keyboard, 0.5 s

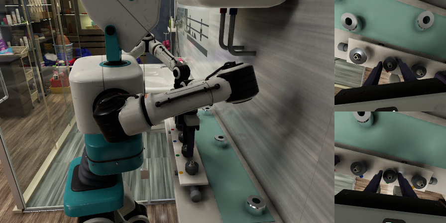R 79 543 831, 0 100 0, 17 0 -99, 57. L 62 543 1051, 0 100 0, 47 0 -88, 58. Base. Camera 614, 0 41 91, 100 1 0

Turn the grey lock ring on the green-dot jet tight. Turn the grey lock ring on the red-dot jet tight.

R> q56 L> q58
